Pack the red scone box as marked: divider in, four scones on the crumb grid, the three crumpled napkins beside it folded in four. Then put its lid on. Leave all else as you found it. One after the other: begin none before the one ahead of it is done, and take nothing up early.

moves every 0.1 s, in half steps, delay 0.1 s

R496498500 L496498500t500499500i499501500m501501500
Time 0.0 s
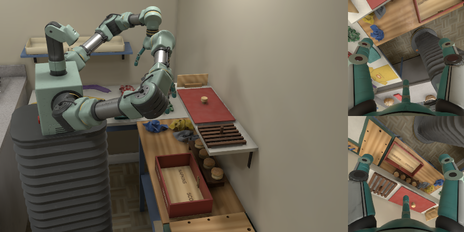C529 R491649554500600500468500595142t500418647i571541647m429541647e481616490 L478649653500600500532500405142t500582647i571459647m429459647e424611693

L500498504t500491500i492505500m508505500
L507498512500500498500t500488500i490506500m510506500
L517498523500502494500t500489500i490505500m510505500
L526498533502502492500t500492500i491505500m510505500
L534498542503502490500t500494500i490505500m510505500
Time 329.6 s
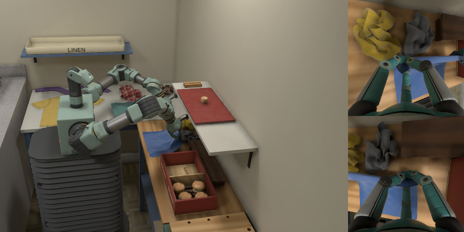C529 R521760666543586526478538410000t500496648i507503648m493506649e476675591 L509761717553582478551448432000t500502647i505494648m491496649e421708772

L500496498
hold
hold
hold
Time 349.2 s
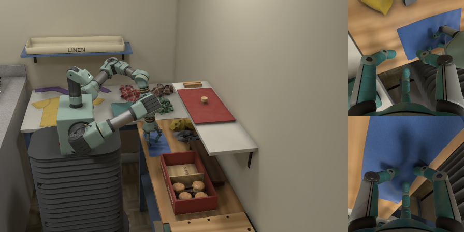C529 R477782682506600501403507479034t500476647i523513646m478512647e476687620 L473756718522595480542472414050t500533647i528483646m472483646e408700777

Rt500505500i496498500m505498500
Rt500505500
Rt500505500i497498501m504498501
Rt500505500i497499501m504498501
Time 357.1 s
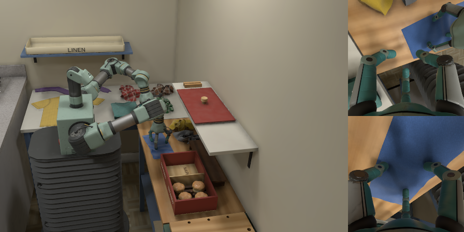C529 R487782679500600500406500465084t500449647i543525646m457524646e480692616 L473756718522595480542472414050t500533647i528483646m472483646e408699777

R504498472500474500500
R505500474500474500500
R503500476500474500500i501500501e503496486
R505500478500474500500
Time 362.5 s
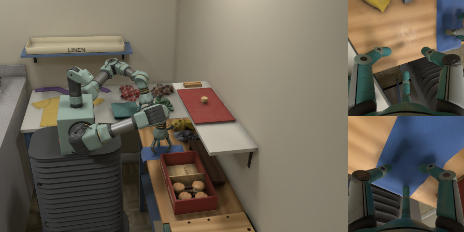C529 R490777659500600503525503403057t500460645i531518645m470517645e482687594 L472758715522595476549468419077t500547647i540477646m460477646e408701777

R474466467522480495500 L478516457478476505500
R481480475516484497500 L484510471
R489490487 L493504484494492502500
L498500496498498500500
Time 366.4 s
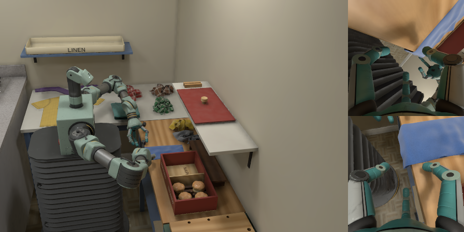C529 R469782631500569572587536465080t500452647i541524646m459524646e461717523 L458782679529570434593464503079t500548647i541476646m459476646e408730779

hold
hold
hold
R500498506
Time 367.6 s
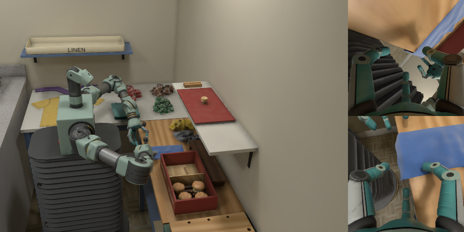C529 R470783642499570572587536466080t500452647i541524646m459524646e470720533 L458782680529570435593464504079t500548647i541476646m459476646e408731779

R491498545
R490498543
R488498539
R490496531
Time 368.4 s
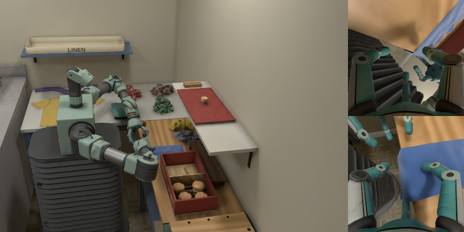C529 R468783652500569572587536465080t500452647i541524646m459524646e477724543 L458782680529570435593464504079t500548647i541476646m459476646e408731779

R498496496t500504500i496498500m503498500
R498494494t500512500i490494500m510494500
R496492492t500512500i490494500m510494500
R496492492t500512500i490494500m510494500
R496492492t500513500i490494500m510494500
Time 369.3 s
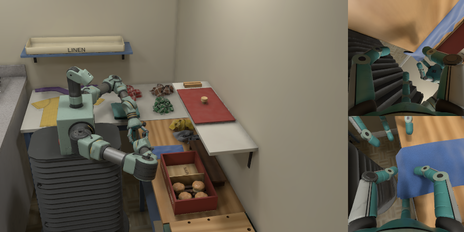C529 R468782651500569572587536465040t500472647i524514646m476514647e476721541 L458782680529570435593464504079t500548647i541476646m459476646e408731779

R496492494t500501500i498499500m502499500
R496492494t500505498i495497498m505497498
R498492494t500499501i500500501m500500501
R498492494
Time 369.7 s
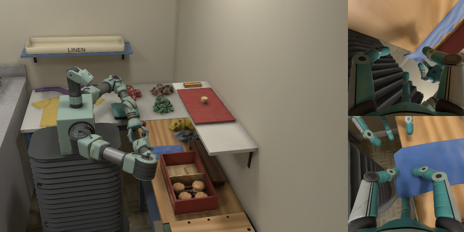C529 R468781650500569572587536465033t500476646i521512646m479513646e475721540 L458782680529570435593464504079t500548647i541476646m459476646e408731779

R498492494
R498490494
R500490494
Ri501500500
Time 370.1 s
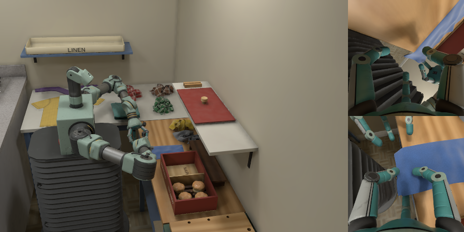C529 R468779649500569572587536465034t500475647i521512646m478513647e474719539 L458782680529570435593464504079t500548647i541476646m459476646e408731779

hold
hold
R498500498t500505500i497498500m503498500
R500502494i496498500m504497500
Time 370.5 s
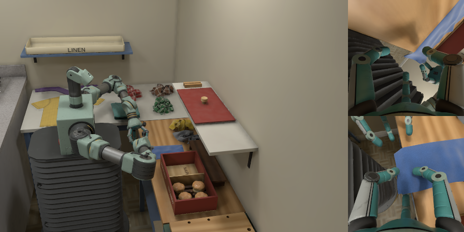C529 R468779648500569572587536465033t500476647i522512646m479512647e474719539 L458782680529570435593464504079t500548647i541476646m459476646e408731779

R500504492t500506500i496498500
R500504492t500506500i496498500m504497500
R498504494t500505500i496498500m504498500
R498504494t500506500i496498500m504498500
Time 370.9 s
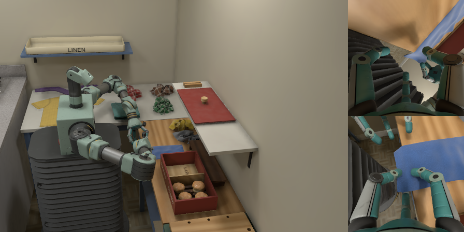C529 R468780647500569572587536466022t500483647i517510646m483509647e474719538 L458782680529570435593464504079t500548647i541476646m459476646e408731779

R498504494t500506500i496498500m505498500
R498502494t500506500i496498500m505498500
R498502494t500506500i496498500m505497500
R498502494t500506500i496497500m505497500
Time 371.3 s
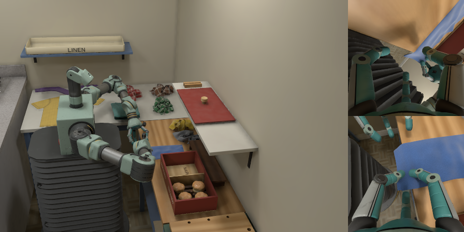C529 R468781646500569572587536465009t500491647i513507647m489507647e473720537 L458782680529570435593464504079t500548647i541476646m459476646e408731779

R498502494t500506500i496497500m505497500
R500502496t500506500i495497500m505497500
Rt500507499i495498500m506496499
Ri495497499m503497498
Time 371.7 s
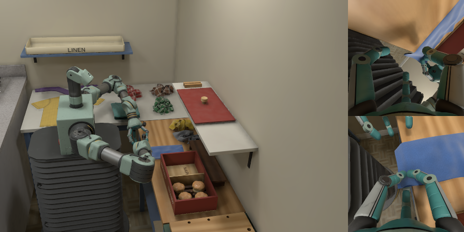C529 R468781645500569572587536465003t500494649i509505647m490507649e472720536 L458782680529570435593464504079t500548647i541476646m459476646e408731779

Rt500504498i494497499
Ri493497499
Ri494497499
Rt500506497i496498497m505496497
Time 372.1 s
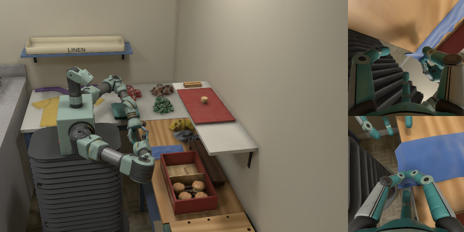C529 R468782645500569572587536465001t500494649i507503649m490507649e472720536 L458782680529570435593464504079t500548647i541476646m459476646e408731779

Rt500514493i486492491m515490491
Rt500521487i477487482m524485483
Rt500526483i471484476m530481476
hold
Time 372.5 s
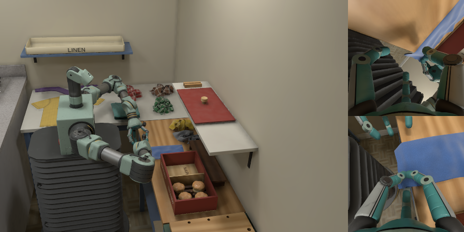C529 R468782645500569572587536465000t500495648i506504648m491508648e472720536 L458782680529570435593464504079t500548647i541476646m459476646e408731779

hold
hold
hold
L504498494
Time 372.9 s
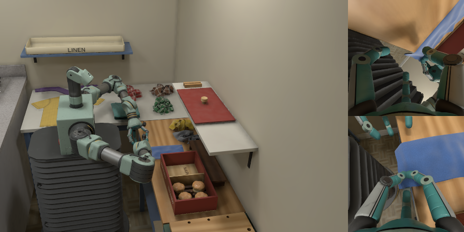C529 R468782645500569572587536465000t500496648i506504648m491508648e473720536 L458782680529570435593464504079t500548647i541476646m459476646e408731779

L507498488
L515500479
L518502473
L522502467
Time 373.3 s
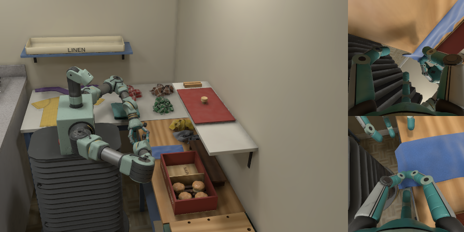C529 R468782645500569572587536465000t500496648i506504648m491508648e473720536 L461782677529570435593464504079t500548647i541476646m459476646e412732778

L522502461
L519502455
L517500453
L513500451
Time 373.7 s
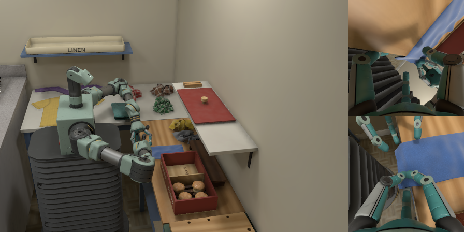C529 R468782645500569572587536465000t500496648i506504648m491508648e473720536 L465783670529570435593464504079t500548647i541476646m459476646e421734773

L511498453
L509498455
L508496461e540504470
L506498470
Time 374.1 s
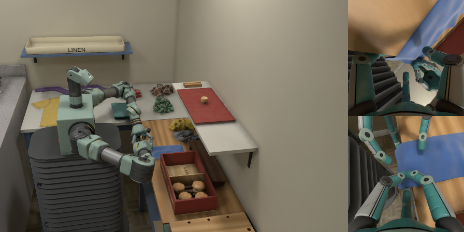C529 R468782645500569572587536465000t500496648i506504648m491508648e473720536 L467783662529570435593464504079t500548647i541476646m459476646e428737767

L503498478
L501498486
hold
hold
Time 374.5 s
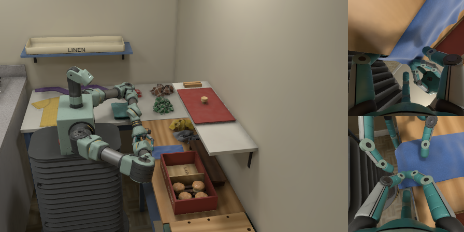C529 R468782645500569572587536465000t500496648i506504648m491508648e472720536 L467783659529570435593464504079t500548647i541476646m459476646e432737765

hold
L496496502t500496500i496502500m504502500
L494494504t500488500i490506500m510506500
L492492506t500488500i490506500m510506500
L492492506t500488500i490506500m510506500
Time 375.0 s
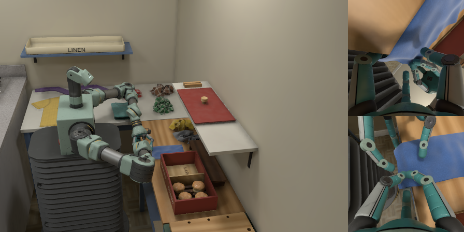C529 R468782645500569572587536465000t500496648i506504648m491508648e472720536 L467783659529570435593464504066t500541647i536480646m464479646e431737765

L492492504t500488500i490506500m510506500
L494492504t500492500i493504500m507504500
L494492504t500494498i493504498m507504498
L494492504t500497500i498501500m502501500
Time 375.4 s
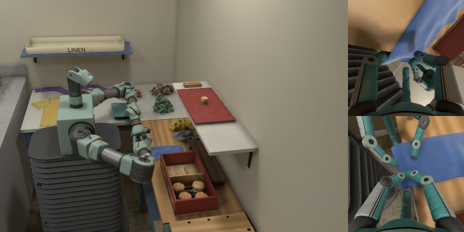C529 R468782645500569572587536465000t500496648i506504648m491508648e472720536 L466782660530570435593464504040t500527646i525486646m475486646e430736766

L492492502t500495499i495503499m505503499
L494490502t500488496i486508494m514508494
L494490502t500499500i498501500m502501500
L496492504t500493498i492505497m508505497
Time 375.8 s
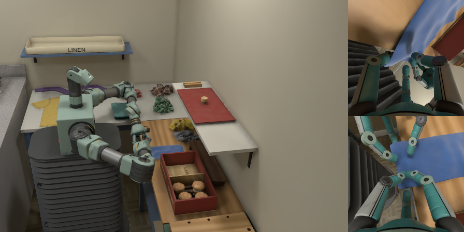C529 R468782645500569572587536465000t500496648i506504648m491508648e472720536 L465781661530570435593464504022t500519644i516491643m484491643e430735767

L494492504t500507503i507496504m493496504
L496492504
L496490504
L498490504
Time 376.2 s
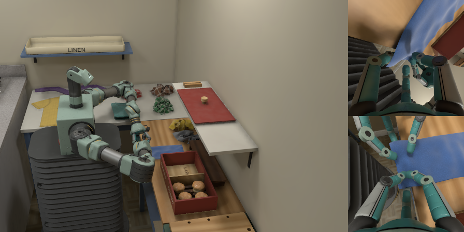C529 R468782645500569572587536465000t500496648i506504648m491508648e472720536 L465780662529570435593464504031t500524646i520488646m480488646e429734767

hold
L498494500
hold
hold
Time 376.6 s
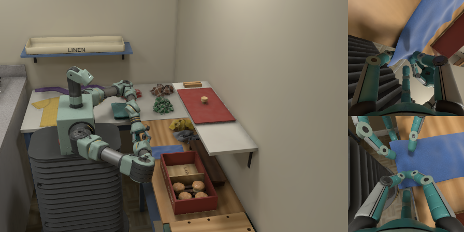C529 R468782645500569572587536465000t500496648i506504648m491508648e472720536 L465779662529570435593464504035t500525647i522488647m478487647e428734768

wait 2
L498500502t500497500i497501500m502501500
L498504504t500495500i495502500m504502500
L496504506t500495500i495503500
L496504506t500495500i495503500m504502500
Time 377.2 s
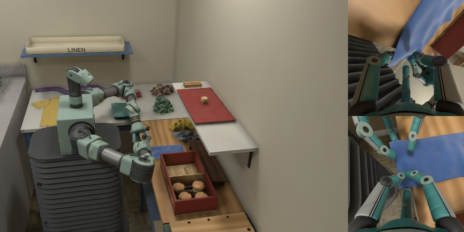C529 R468782645500569572587536465000t500496648i506504648m491508648e472720536 L465779662529570435593464504031t500523647i520488647m479488647e428734768

L496502506t500495500i495503500m504503500
L496504504t500495500i495503500m504503500
L496504504t500495500i495503500m505503500
L496504504t500495500i495503500m505502500
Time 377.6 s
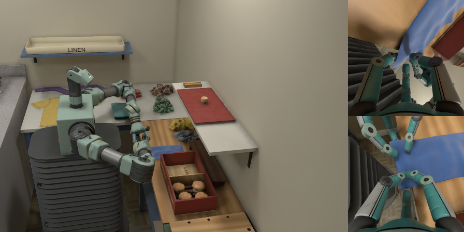C529 R468782645500569572587536465000t500496648i506504648m491508648e472720536 L465780663529570435593464504018t500517647i514492647m484491647e427734769

L496502504t500495500i495503500m505502500
L494502504t500495500i495503500m505503500
L494502504t500495500i495503500m505503500
Lt500495500i494503500m505503500
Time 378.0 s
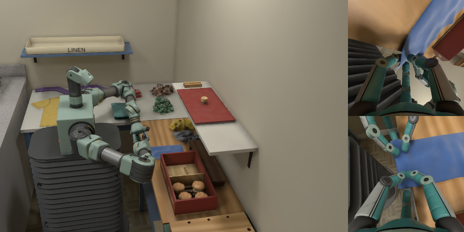C529 R468782645500569572587536465000t500496648i506504648m491508648e472720536 L464781664529570435593464504005t500510647i508495647m490494647e426735770

L498500502t500494499i494504499m506503499
Lt500493499i492505498m506503499
Lt500496499i496503498m507504499
Lt500492496i489507494m509505495
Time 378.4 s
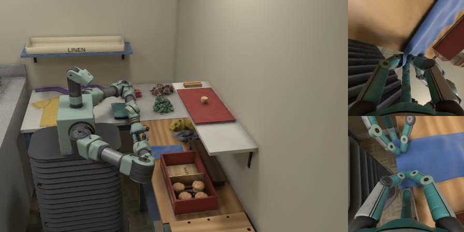C529 R468782645500569572587536465000t500496648i506504648m491508648e472720536 L464781665529570435593464504003t500509648i508495650m491495648e425735770

Lt500483491i478513486m520511487
Lt500476485i468518476m528516478
Lt500474483i466519472m529517475
Lm529516476
hold
R500494500 L500494500
R504488502500502502500 L504488502498498502500
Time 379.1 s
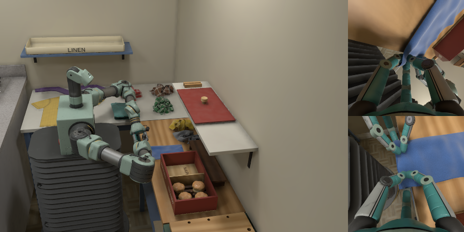C529 R468782645500569572587536465000t500496648i506504648m491508648e472720536 L464781665529570435593464504000t500508648i508496649m493497648e425735770

R512478503500506506500 L512478503498496504500
R518470505501510510500 L518470505496494508500
R524462507499512514500 L524462505497492510500e510470497
R528458506499514516500 L528456504495490512500e510468497
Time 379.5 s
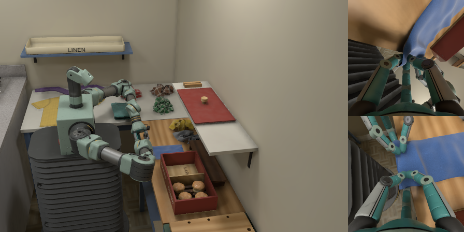C529 R471778646500569572584540462000t500496648i506504648m491508648e472717536 L467778665529570434594467507000t500508648i508496649m493497648e426732770

R529454508499516518500 L530452506495488512500e508466500
R530452506501518520500 L530452506493488512500i467519473e506470500
R530450506501518522500 L530452506493486514500
R530452506501518522500 L530452506491486517500
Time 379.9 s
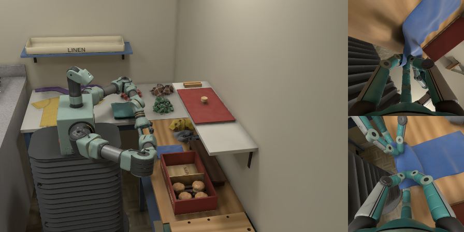C529 R476772647499569572576547456000t500496648i506504648m491508648e473713537 L471771666528570434596474513000t500507648i508496649m493497648e427727769

R531450508501520524500e500476506 L530450506491484517500
R528454506501520524500 L528452506491484517500i467519473
R526456507501520524500 L524454507491484515500t500475484m528511478
R522460505501518520500 L520460507491486515500
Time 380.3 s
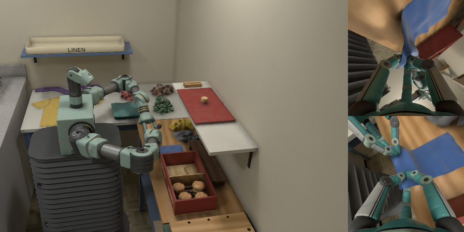C529 R482763648497568573561559447000t500496648i506503648m491508648e472708537 L478763668527569433596485524000t500507648i507495649m494502646e428723769

R516468505501516518500 L518468505491488511500
R512476503501512512500 L512476503494492508500
R506484502500508508500 L508484502496494506500
hold
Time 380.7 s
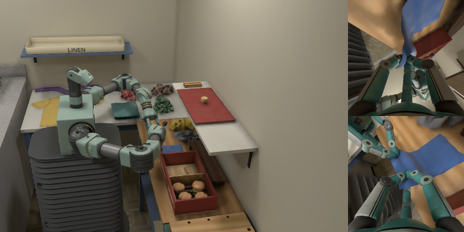C529 R485758649497568574551564443000t500496648i506503648m491508648e472707538 L481758668527568432595493531000t500507648i507495649m493501647e428722769

hold
hold
R498498500
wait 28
R498490500500502504500 L498490500498498502500
R500480498500506508500 L498480500496496506500
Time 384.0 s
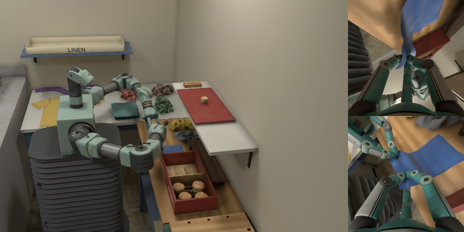C529 R485757649497567574549565442000t500496648i506503648m491508648e472707538 L481757668527568431595494532000t500507648i507494649m493501647e429722768

R502464496501510514500 L500464500495492510500
R504452496501514518500 L502454500495490514500
R506442494499516522500 L504442498493488516500
R506436494499518524500 L506436498493486516500
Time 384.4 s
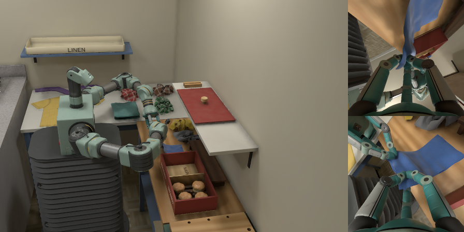C529 R486753649496567574542569440000t500496648i506503648m491508648e471706537 L482753668526567431593500536000t500507648i507494649m493501647e429720768

R508432494499516524500 L506432496491486517500
R508432494499516522500 L508430496493488516500
R508430494499514518500 L508432496493490514500
R508432494499512514500e492466502 L508430496495490512500
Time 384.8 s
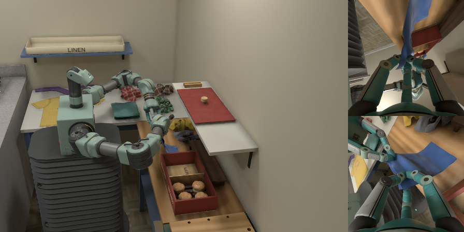C529 R487742648494566575525573437000t500496648i506503648m491508648e470702536 L483742668525567430590511543000t500507648i507494649m493501647e430715767

R510430491499510512500 L508432494495490512500
R512432491499510512500 L510430493497490510500
R512432491499508510500 L512432491497490510500
R512432491498508508500 L512432491498492508500
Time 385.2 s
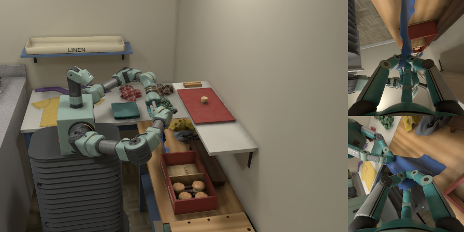C529 R490729646493566575514575435000t500496648i506503648m492508648e468695537 L485729666524566429585520548000t500507648i507494649m493501647e433707764

R510432491 L510432491
R507430490m528480477 L508430492
R505432490500502498500 L506430492500498498500e507456480
R505430490 L505432490500498496500
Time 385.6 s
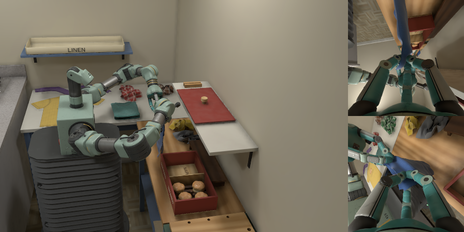C529 R492719645494566574510575434000t500496648i506503648m492509648e467692537 L487719665524567430583523550000t500507648i507494649m493501647e435702761

R505432490502502496500 L503432490500496494500
R503432490502502494500 L503432490
R501438490502502494500 L502436492502496494500
R499442490502504494500 L502444492502498494500
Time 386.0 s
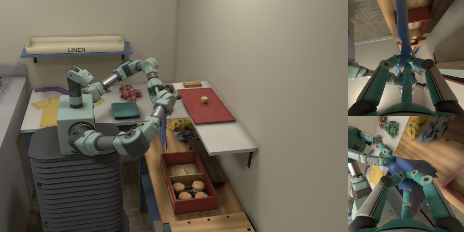C529 R493706643496566575511575435000t500496648i506503648m492509648e465686538 L489706663527566430583521552000t500507648i507494649m493501647e435693757

R500456492 L498456494502498494500
R500466494502502496500e492482502 L498466496
Re496486504 L498478498
R498488500
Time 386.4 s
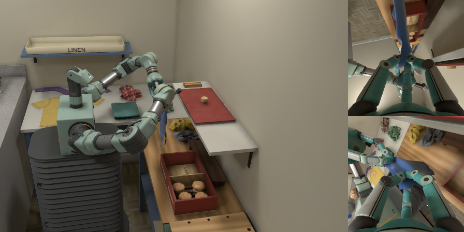C529 R493700642499565576512575435000t500496648i506503648m492508648e464684538 L489699662530566431583518553000t500507648i507494649m493501647e435690755

R498496500
hold
hold
hold
